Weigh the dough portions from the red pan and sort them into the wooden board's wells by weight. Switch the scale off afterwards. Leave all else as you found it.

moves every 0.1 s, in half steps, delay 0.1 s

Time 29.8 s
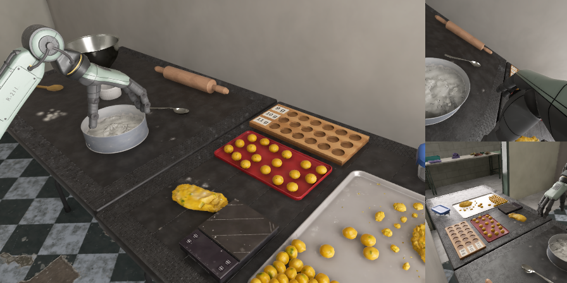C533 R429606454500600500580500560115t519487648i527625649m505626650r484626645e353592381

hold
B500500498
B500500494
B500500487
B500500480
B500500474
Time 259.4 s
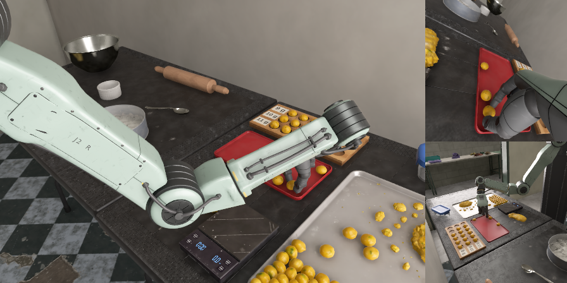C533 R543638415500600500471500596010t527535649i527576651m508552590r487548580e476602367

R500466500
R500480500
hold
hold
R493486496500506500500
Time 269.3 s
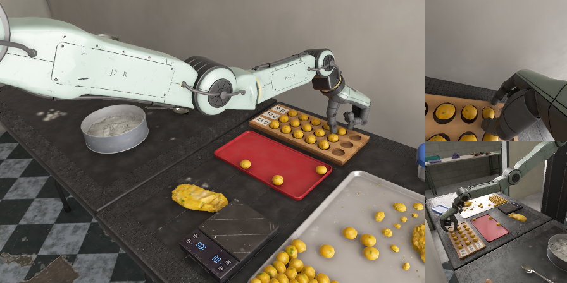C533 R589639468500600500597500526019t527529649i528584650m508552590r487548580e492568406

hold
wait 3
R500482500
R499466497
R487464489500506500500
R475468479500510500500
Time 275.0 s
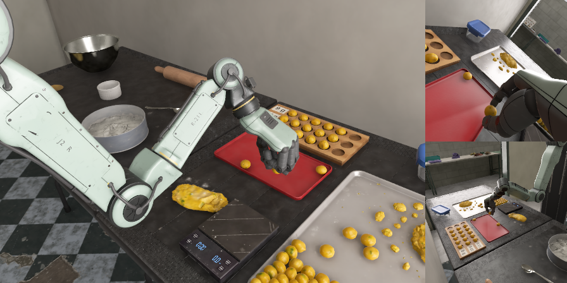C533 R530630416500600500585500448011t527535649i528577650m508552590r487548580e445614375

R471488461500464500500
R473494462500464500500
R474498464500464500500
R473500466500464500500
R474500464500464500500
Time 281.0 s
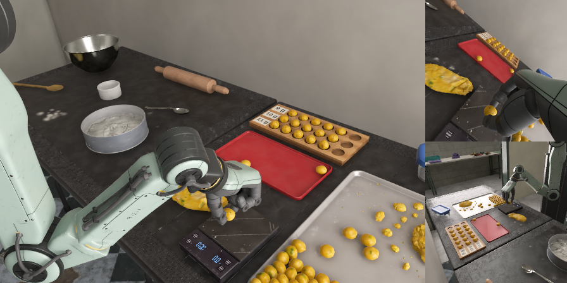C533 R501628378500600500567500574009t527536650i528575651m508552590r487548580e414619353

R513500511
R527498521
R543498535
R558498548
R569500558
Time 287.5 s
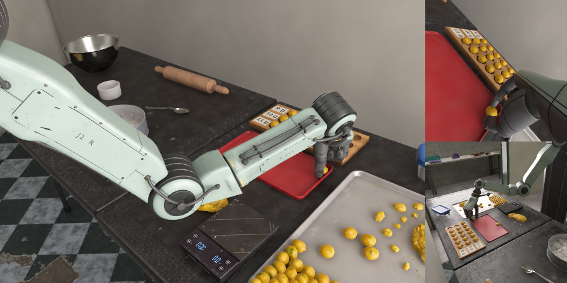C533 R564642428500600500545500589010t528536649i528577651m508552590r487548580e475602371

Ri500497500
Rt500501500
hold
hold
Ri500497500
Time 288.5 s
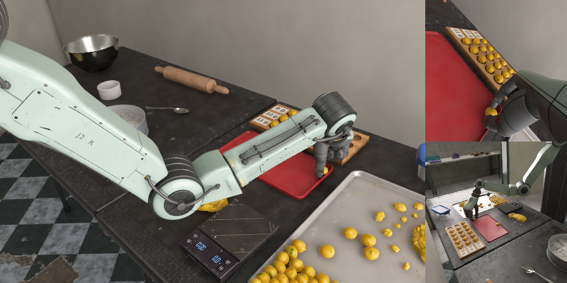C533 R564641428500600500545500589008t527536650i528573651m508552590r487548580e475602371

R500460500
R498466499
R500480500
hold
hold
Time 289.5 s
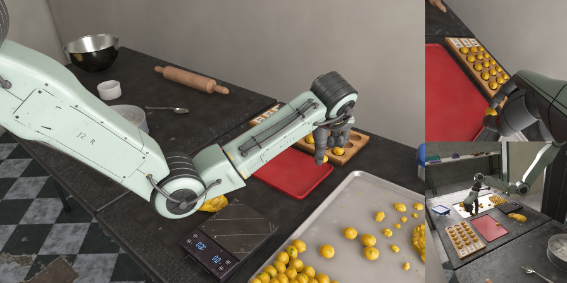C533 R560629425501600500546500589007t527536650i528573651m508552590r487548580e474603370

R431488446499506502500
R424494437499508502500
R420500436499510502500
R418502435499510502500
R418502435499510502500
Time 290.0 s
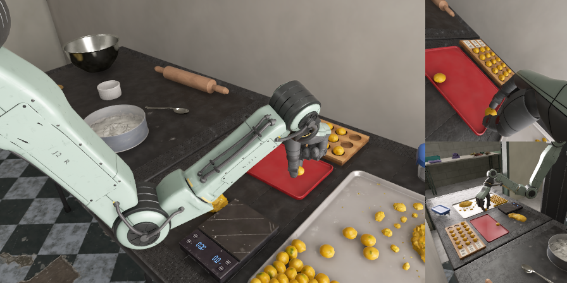C533 R539627408501600500554499584007t527536650i528573651m508552590r487548580e455613361

R419502433499510502500
R420502436499510502500
R420502436499510504500
R420502436499510504500
R422504437499510502500
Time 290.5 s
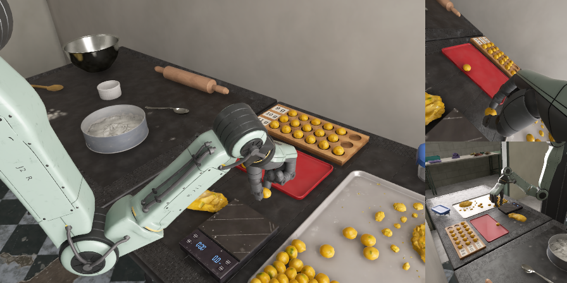C533 R517628390500600501562499579007t527536650i528572651m508552590r487548580e432619354

R428508443497508501500
R438516450497506501500
R452528461499504502500
R466534474499504502500
R483532486
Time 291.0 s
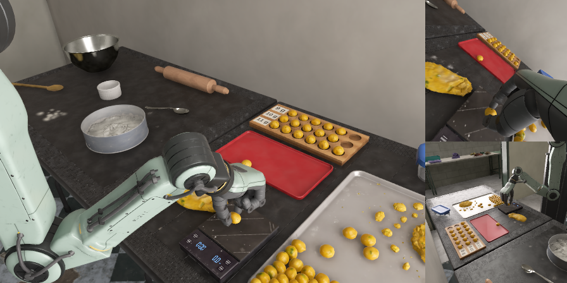C533 R502633378500600501566499575007t527536650i528572651m508552590r487548580e411619353

R494526494
R499516497
hold
hold
hold
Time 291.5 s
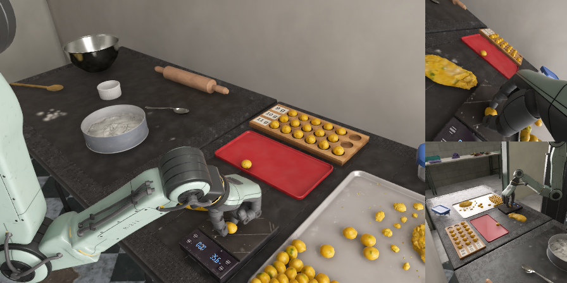C533 R501636377500600500566500575007t527536650i528572651m508552590r487548580e408619353

Rt500493500i499508500
hold
Ri499508500
Ri500506499
hold
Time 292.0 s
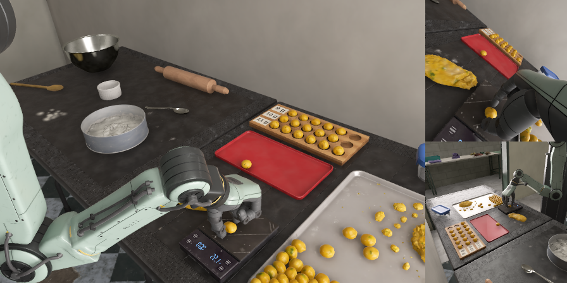C533 R501637377500600500566500575018t527529650i527581651m508552590r487548580e408619353

hold
hold
hold
hold
hold
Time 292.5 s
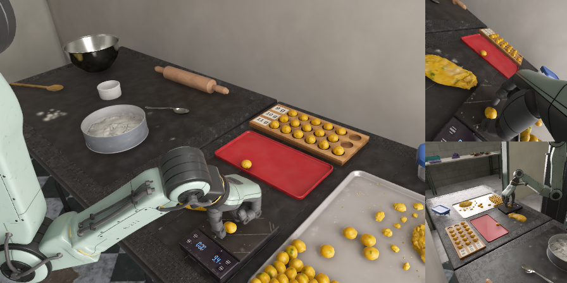C533 R501637377500600500566500575020t527529650i527584650m508552590r487548580e408619353

hold
hold
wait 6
R503500499
R505500497
hold
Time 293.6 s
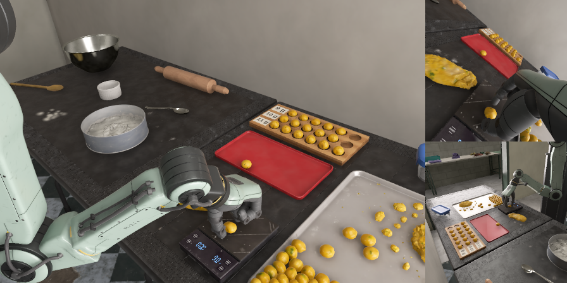C533 R502637377500600500566500575020t527529650i527584650m508552590r487548580e409619353

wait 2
Rt500507500i500492501
hold
Ri500491500
Ri500495499
Ri500497499
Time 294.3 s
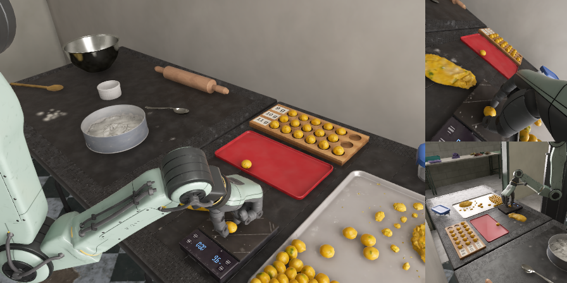C533 R502637377500600500566500575009t527535650i527575651m508552590r487548580e409619353

hold
hold
hold
hold
R500482500
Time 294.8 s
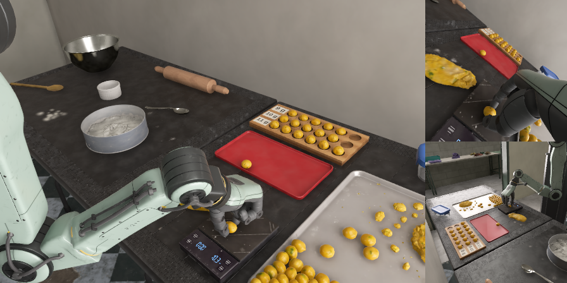C533 R502637377500600500566500575008t527536650i527574650m508552590r487548580e409619353

R500464500
R500460500
R500466500
R500480500
hold
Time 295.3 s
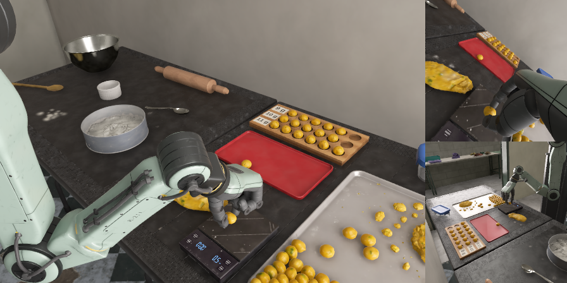C533 R502628377500600500566500575008t527536650i527574650m508552590r487548580e414619353

hold
R513498511500502500500
R529498526
R547498543500502500500
R564498557500504500500
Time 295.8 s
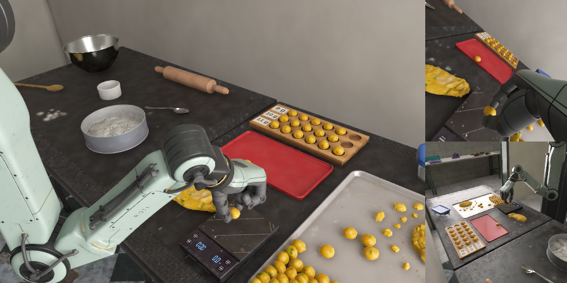C533 R506628381500600500567500574008t527536650i527574650m508552590r487548580e421619353

R576500565500506500500
R582500571501506498500
R583498574501506498500
R583498574501508498500
R583500574501508498500
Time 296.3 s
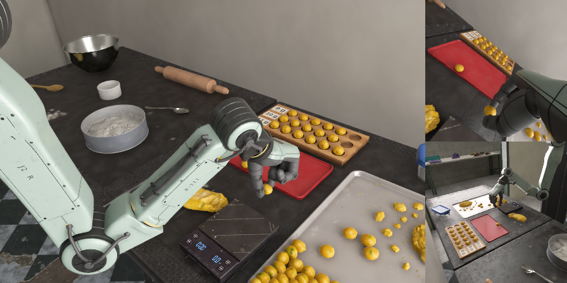C533 R528628400499600499571501570008t527536650i527574650m508552590r487548580e443617359

R585500574503508499500
R585498574503508499500
R584498572501508496500
R584500572501510496500
R583500574501510498500
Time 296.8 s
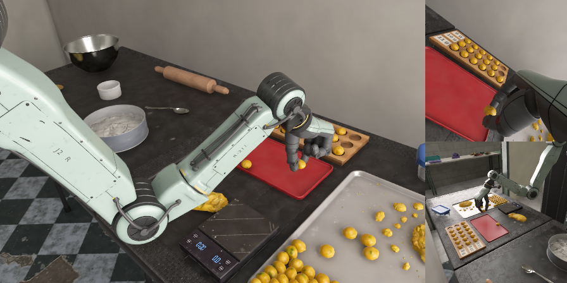C533 R551628420499600499576501565008t527536650i527574650m508552590r487548580e463609370

R583498574501508498500
R584498572501508496500
R580500570501508496500
R577500567501508496500
R571500561501506496500
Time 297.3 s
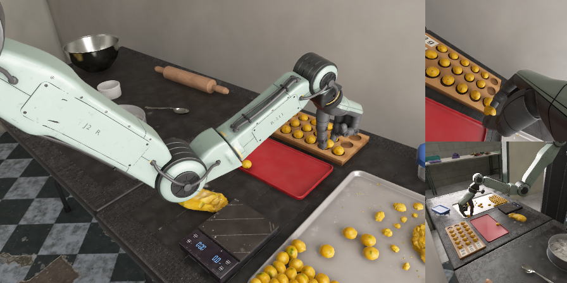C533 R573628440499600499581502558008t527536650i527574650m508552590r487548580e481594384

R565500553503506497500
R558500548
R550504541501504498500
R543508535501504498500
R538510531
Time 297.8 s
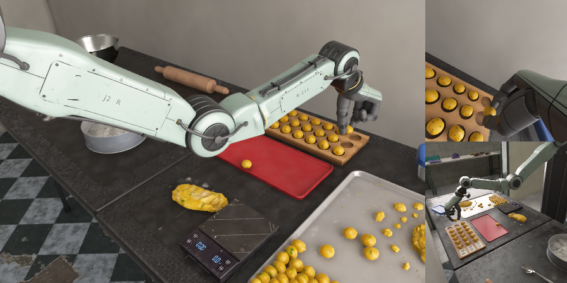C533 R589629454499600499584502555008t527536650i527574650m508552590r487548580e493577393

R533514528501502496500
R525524519
R519534513501502498500
R512534508
R505532504501502498500
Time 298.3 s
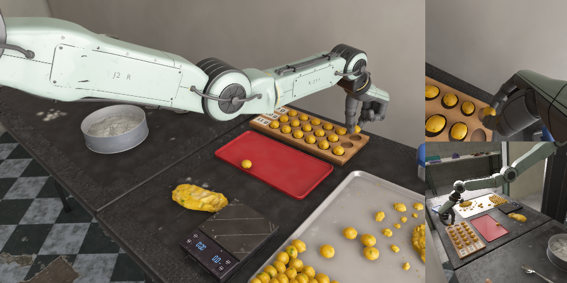C533 R596635460499600500584501554008t527536650i527574650m508552590r487548580e500562398

R500526500
hold
R501502498
hold
hold
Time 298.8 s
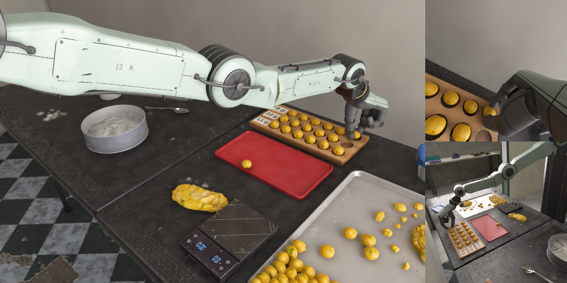C533 R597639460500600500585500553008t527536650i527574650m508552590r487548580e501561399

Rt500493500i500509500
hold
Ri500509500
hold
hold
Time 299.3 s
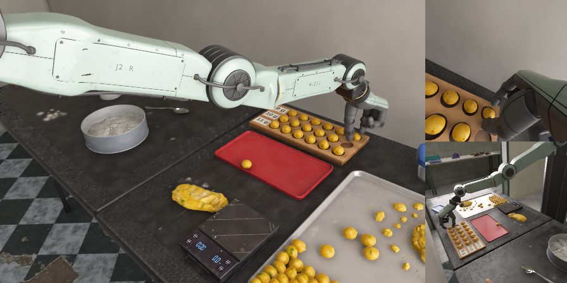C533 R597639460500600500585500553019t527529650i527583650m508552590r487548580e501561399

hold
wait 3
R502484501
R498468499500498500500
R486466498500492500500
R477470494500488500500
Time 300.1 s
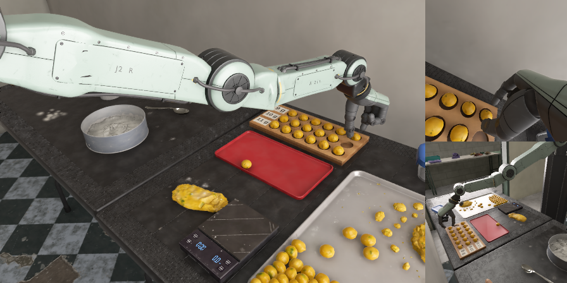C533 R596634460500600500584500554020t527529650i527584650m508552590r487548580e499567397

R473472493499486502500
R465476493499482502500
R449482488500476500500
R436490483499470502500
R432496484499466502500
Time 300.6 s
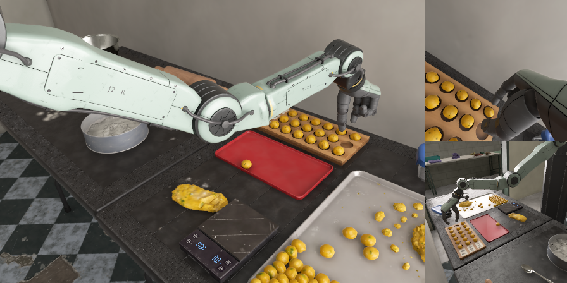C533 R586628458501600500573499568020t527529650i527584650m508552590r487548580e490581391

R432500484499464502500
R434502483499464502500
R436500483501464503500
R435500485501462504500
R437502486499462504500
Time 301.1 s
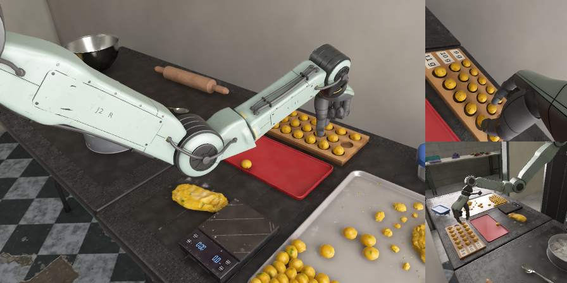C533 R567627453501600500546499589020t527529650i527584650m508552590r487548580e483592385

R439502486499464502500
R441502487499464502500
R440502485499462502500
R440500484499464502500
R440502485499464504500
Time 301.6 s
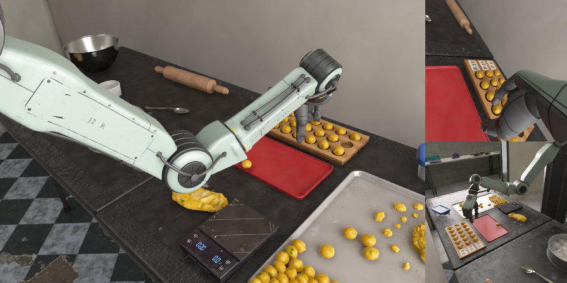C533 R550628449501600500512500599020t527529650i527584650m508552590r487548580e477598381

R437500486499462502500
R435500485499464502500
R434502485499464502500
R430504483499462504500
R426506482499464504500
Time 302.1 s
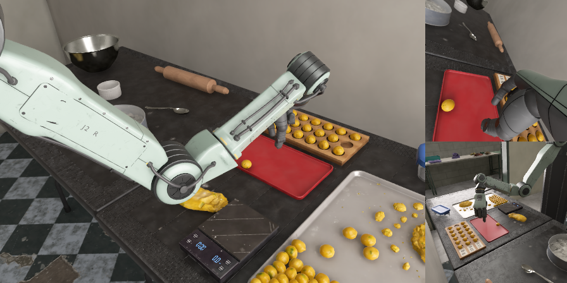C533 R532628445501600500478500598020t527529650i527584650m508552590r487548580e472602379

R430516483499468502500
R435526485499470502500
R457532490499478502500
R480530498499488502500
R494518500499494502500
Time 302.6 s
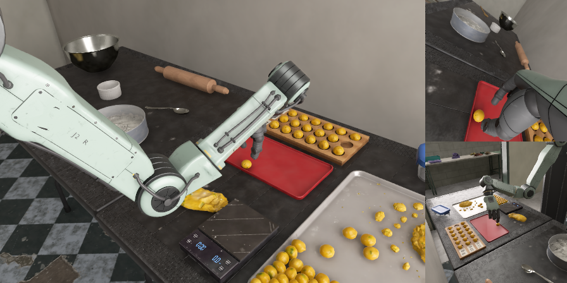C533 R516633441501600500453500588020t527529650i527584650m508552590r487548580e464606377

R498508499
hold
hold
R500514500
R500528500
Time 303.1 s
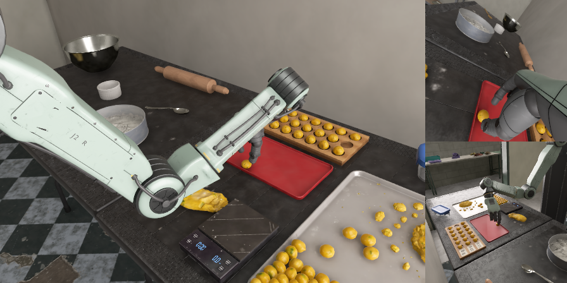C533 R516635441500600500452500588020t527529650i527584650m508552590r487548580e464606377

R498532499
R498528499
R500516500
R500504500
hold
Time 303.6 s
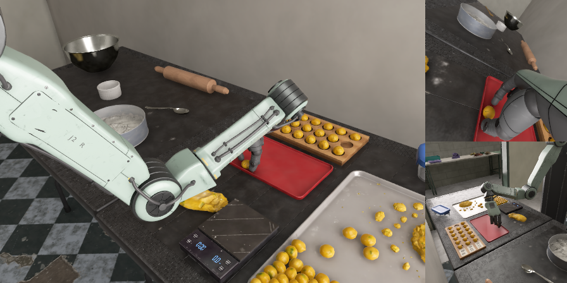C533 R516642441500600500452500588020t527529650i527584650m508552590r487548580e463607376

hold
Rt500508500i500492500
hold
hold
hold
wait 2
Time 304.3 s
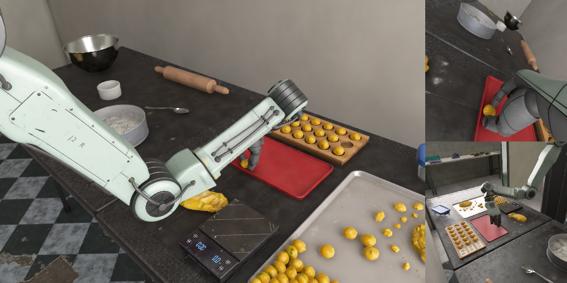C533 R516642441500600500452500588010t527536650i527577650m508552590r487548580e463607376

hold
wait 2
R500482500
R500464500
R500460500
R500466500
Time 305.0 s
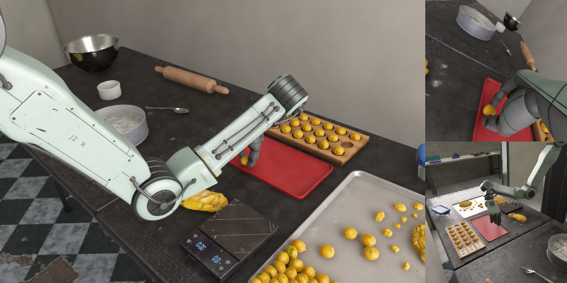C533 R516637441500600500452500588009t527536650i527577650m508552590r487548580e464607377

R500480500
hold
hold
R498488493500504500500
R495474482500512500500
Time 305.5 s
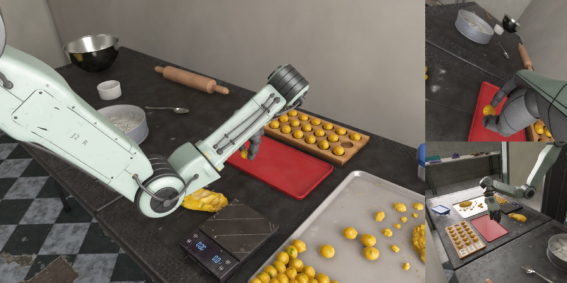C533 R516633441500600500452500588009t527536650i527576650m508552590r487548580e465606377

R490474459500522500500
R484480438500528500500
R483488429500532500500
R484494432499536502500
R485500436499536502500
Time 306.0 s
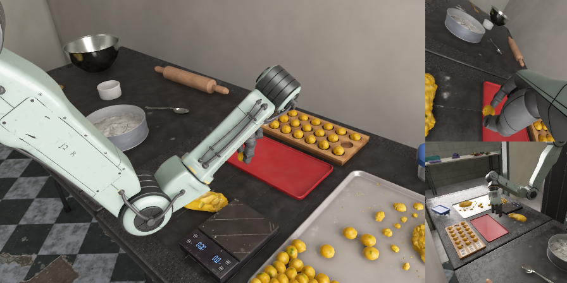C533 R512628426500600501475499597009t527536650i527576650m508552590r487548580e454613367

R486502439497534501500
R486500439498534499500
R486500441498536499500
R485500443499536502500
R487500443500534500500
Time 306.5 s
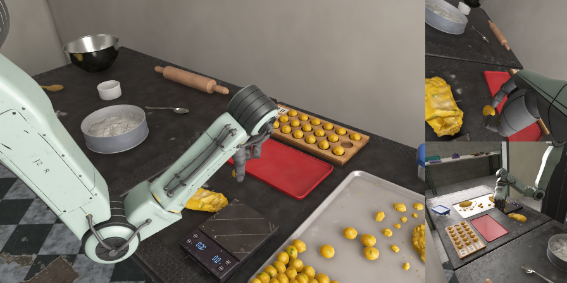C533 R508627409500600500510500600009t527536650i527576650m508552590r487548580e440617358

R488502441498534499500
R486502441497536501500
R486500439498536499500
R485502436498534499500
R484508434498534499500
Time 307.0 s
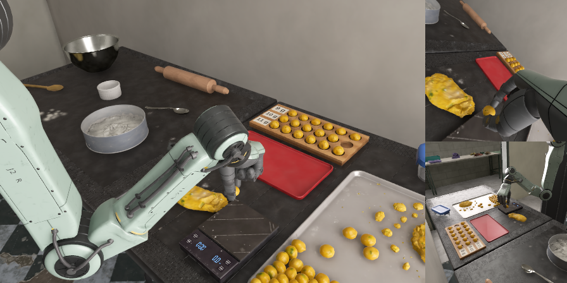C533 R505628393500600501543499590009t527536650i527576650m508552590r487548580e425619353

R486514434498534499500
R488524446499528502500
R490534461499520502500
R495534477498514499500
R499526491498508499500
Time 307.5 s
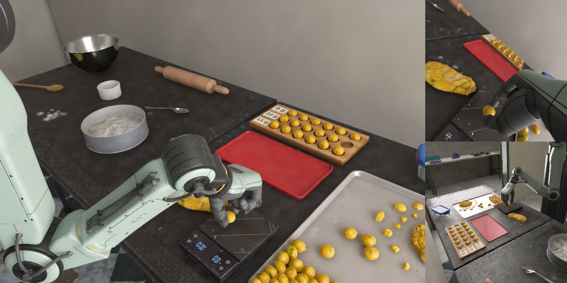C533 R501634378500600501565500576009t527536650i527576650m508552590r487548580e410619353

R499516497
R500506500498500499500
hold
hold
Rt500493499i500507500
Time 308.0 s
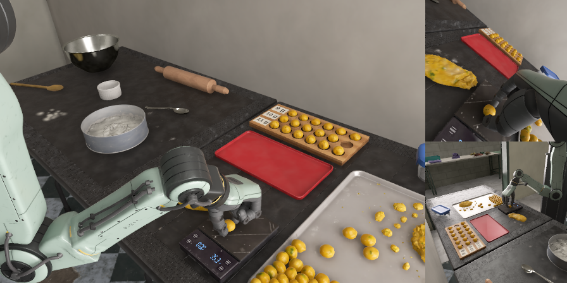C533 R501637377500600500567500575009t527536650i527576650m508552590r487548580e409619353

hold
hold
hold
hold
hold
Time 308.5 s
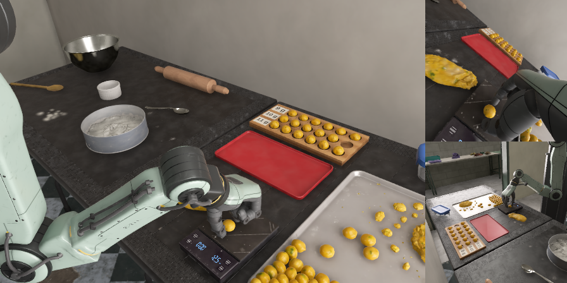C533 R501637378500600500567500575019t527529649i527583650m508552590r487548580e409619353

hold
hold
hold
hold
hold
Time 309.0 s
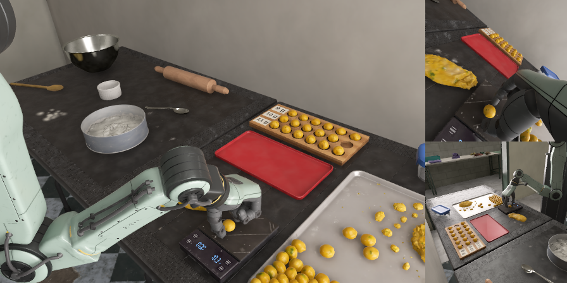C533 R501637378500600500567500575019t527529649i527583650m508552590r487548580e409619353

hold
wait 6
Rt500507500i500491500
hold
Ri500493500
hold
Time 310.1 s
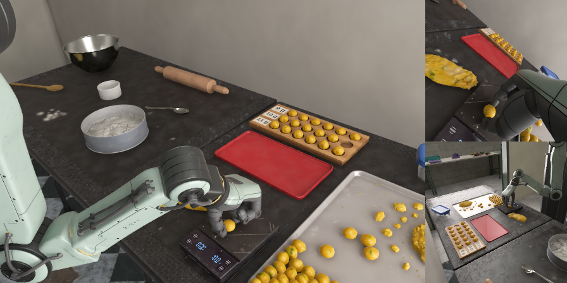C533 R501637378500600500567500575010t527535649i527576650m508552590r487548580e409619353

hold
hold
hold
hold
hold
